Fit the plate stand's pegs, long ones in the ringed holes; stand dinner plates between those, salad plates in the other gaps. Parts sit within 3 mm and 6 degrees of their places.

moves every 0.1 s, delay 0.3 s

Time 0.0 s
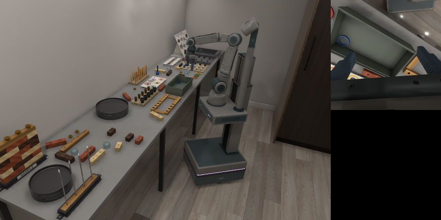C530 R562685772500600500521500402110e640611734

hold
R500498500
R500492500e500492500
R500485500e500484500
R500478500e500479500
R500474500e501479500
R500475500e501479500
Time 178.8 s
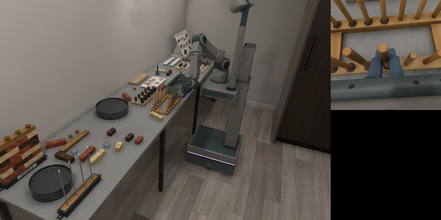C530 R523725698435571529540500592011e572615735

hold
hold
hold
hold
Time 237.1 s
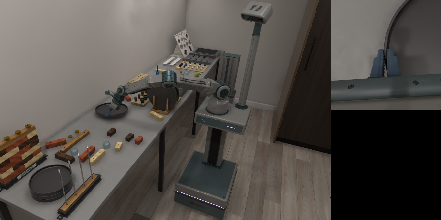C530 R403730639446584490507516599005e513645621

R500462500481500501500
R500462502481500502500
R501463502480499501500
R501465501480499501500
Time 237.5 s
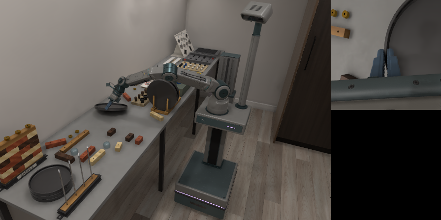C530 R404714638445578469506540591005e514637631

R500467501481500501500
R500470501481500501500
R501472501480500501500
R501475501480500501500
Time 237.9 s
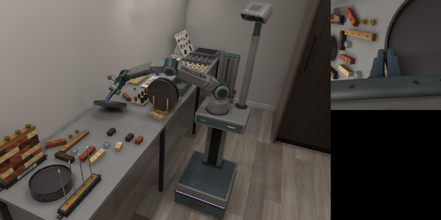C530 R404700639444565448505565576005e515634641

R501476500481500501500
R500479500481500501500
R500480500480500501500
R501475500481500501500
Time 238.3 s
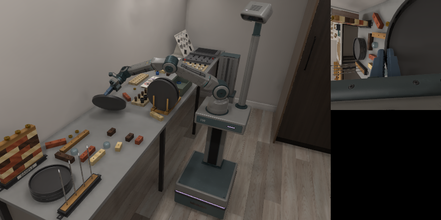C530 R404689639442547433504584555005e516634649

R501465498482499501500
R502451497483499501500
R503442498484500501500
R508439505484501502500
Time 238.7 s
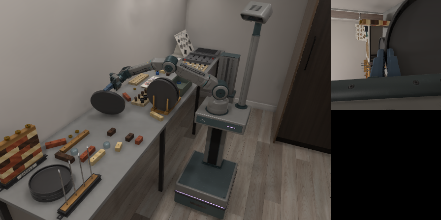C530 R403679639442525423502596529005e516636655

R514443513485501502500
R521454525491503501500e521468513
R528464534497505500500
R533473540499505501500
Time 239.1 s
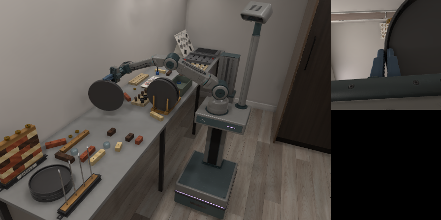C530 R406657640441505419500600505005e520628658

R534480542500505501500
R533484544500505501500
R534483544500504501500
R534484545499504500500
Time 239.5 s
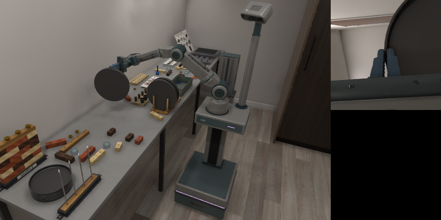C530 R418643654436500423500600500005e532613663

R533486546499505500500
R531488548500505501500
R530488549500505501500
R528490550499505501500
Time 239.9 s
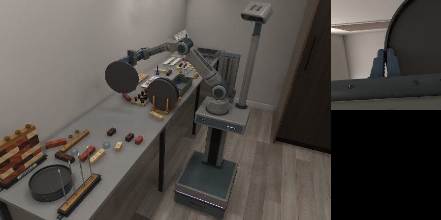C530 R432636672431500428501600500005e542605667

R527492551499505501500
R525494552500506501500
R524496553500506501500
R524498553499506501500
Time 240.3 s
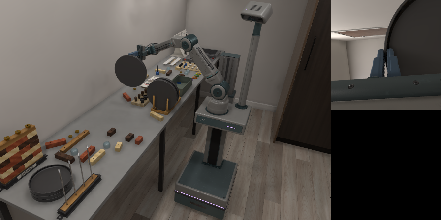C530 R445632693426500433500600500005e548603673

R525499551499505501500
R533501542500505501500e514500518
R543505528500505500500
R550507506
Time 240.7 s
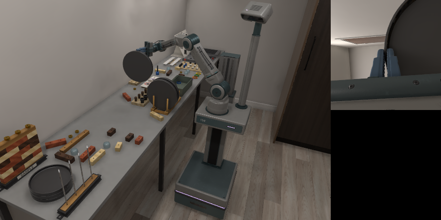C530 R456632715420500440500600500005e551605682

R551509487499500500500
R549510474
R549511469
R549511468
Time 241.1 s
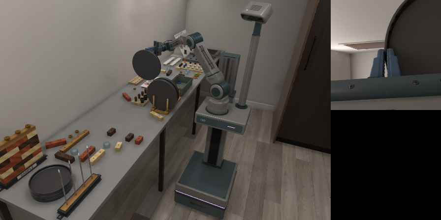C530 R475634723417501444500600501005e560599681

R547510468499498501500
R542509471
R536508475
R530507479
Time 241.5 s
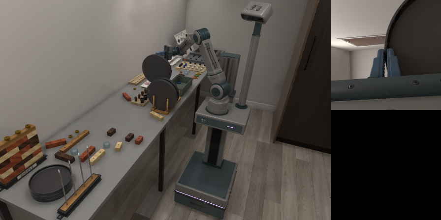C530 R495639710417500444500600500005e570590673

R524505482
R514502489
hold
hold
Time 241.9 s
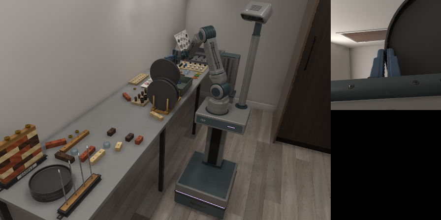C530 R509643700418499443500600500005e576586668

hold
R497509496
R494521494
R494533496
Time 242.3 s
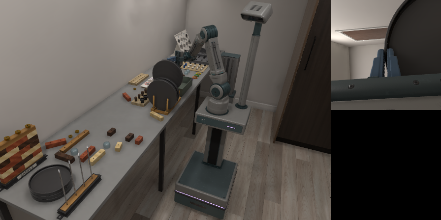C530 R511644699418499443500600500005e577586668

R498539499500499500500e481516522
R501543500e481519526
R501543500e486519528
R500537499e489518525
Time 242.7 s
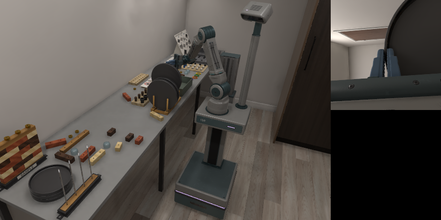C530 R509654697418499443499600500005e570591674

R501528499e490515519
R501519500
R500512500
R500505500
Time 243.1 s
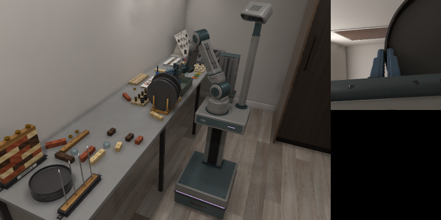C530 R509671697418499442499600500005e565598684

hold
hold
R499499500
R500497500500501499500
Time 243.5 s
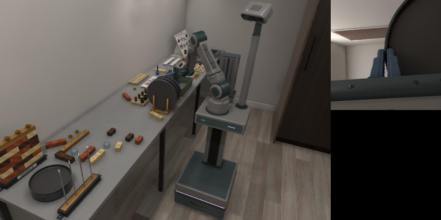C530 R510675697418499442499600500005e563600686

R501499500
R502502500
R501502500499500501500
hold
hold
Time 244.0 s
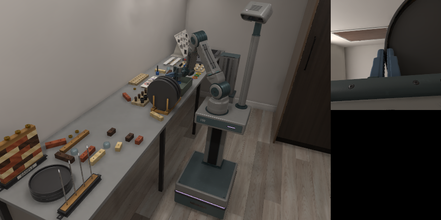C530 R510675697418500443500600500005e564600686

R500499500
hold
hold
hold
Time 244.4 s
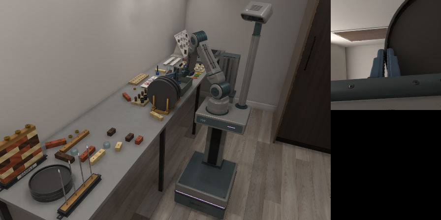C530 R510675698418499443500600499005e564600686

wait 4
R500499500499500500523
R500500500500500500500
hold
hold
hold
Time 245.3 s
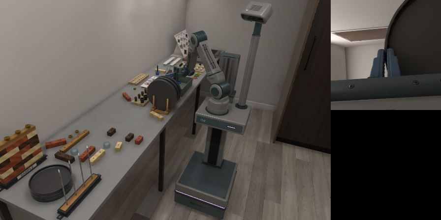C530 R510675698418499443500600499024e564600686

R500501499503500499500
R500502499507500498500
R500502498511500496500
R500502498514500494500
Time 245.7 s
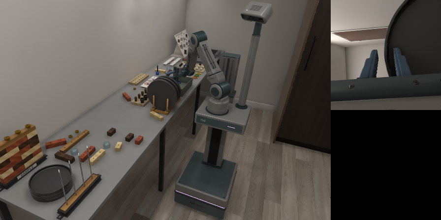C530 R510675698418501443500600501028e564599686

R499501498515500494500
R499501498516500494500
R499501498516500493500
R500501498516500493500
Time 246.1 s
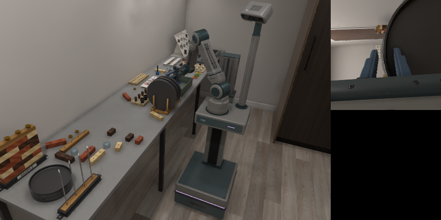C530 R510676697419518445508598519028e567594679

R500502499516500493500
R500502499516500494500
R500502499515501494500
R500501499513500495500
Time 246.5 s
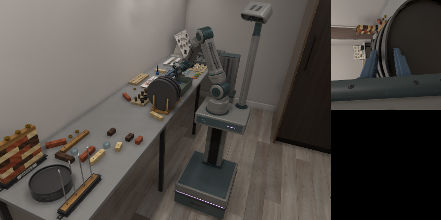C530 R509677696422538451518589541028e572588669

R500501500510500496500
R500501502506500497500
hold
R500500501501500500500
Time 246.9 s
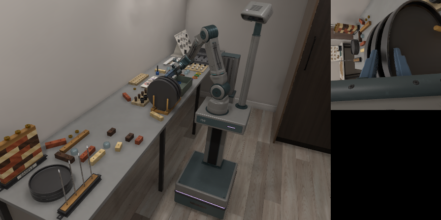C530 R509678696425552460524579557028e577584662

hold
hold
hold
R501500501
